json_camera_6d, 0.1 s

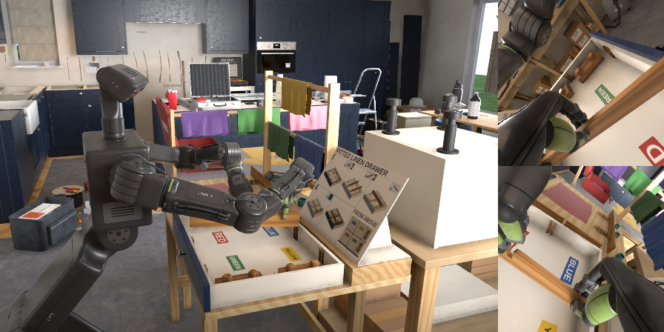R 119 172 1545, -6 96 26, -23 -27 94, 2, tips 15 31 124, 24 48 125, 5 48 123, -10 41 57, -22 41 52. L -30 165 1504, 16 93 34, -22 -30 93, 2, tips 15 -38 125, 24 -54 125, 7 -55 125, -10 -43 56, -22 -42 50. Base. Camera 717, 0 -96 -28
{"right": {"position": [0.119, 0.172, 1.545], "rotation": [-0.972, 0.003, -0.234, -0.226, -0.265, 0.937], "gripper": 0.002, "thumb": [0.015, 0.031, 0.124], "index": [0.024, 0.048, 0.125], "middle": [0.005, 0.048, 0.123], "ring": [-0.010, 0.041, 0.057], "little": [-0.022, 0.041, 0.052]}, "left": {"position": [-0.030, 0.165, 1.504], "rotation": [-0.963, 0.219, -0.158, -0.221, -0.299, 0.928], "gripper": 0.002, "thumb": [0.015, -0.038, 0.125], "index": [0.024, -0.054, 0.125], "middle": [0.007, -0.055, 0.125], "ring": [-0.010, -0.043, 0.056], "little": [-0.022, -0.042, 0.050]}, "base": [0.000, 0.000, 0.000]}

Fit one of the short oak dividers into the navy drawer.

{"right": {"position": [0.118, 0.164, 1.545], "rotation": [-0.969, 0.042, -0.245, -0.248, -0.258, 0.934], "gripper": 0.000, "thumb": [0.019, 0.060, 0.111], "index": [0.018, 0.031, 0.117], "middle": [0.005, 0.037, 0.117], "ring": [-0.010, 0.043, 0.056], "little": [-0.022, 0.042, 0.051]}, "left": {"position": [-0.030, 0.165, 1.503], "rotation": [-0.956, 0.229, -0.183, -0.246, -0.289, 0.925], "gripper": 0.000, "thumb": [0.022, -0.070, 0.110], "index": [0.019, -0.035, 0.115], "middle": [0.006, -0.045, 0.119], "ring": [-0.010, -0.044, 0.056], "little": [-0.021, -0.041, 0.051]}, "base": [0.000, 0.000, 0.000]}
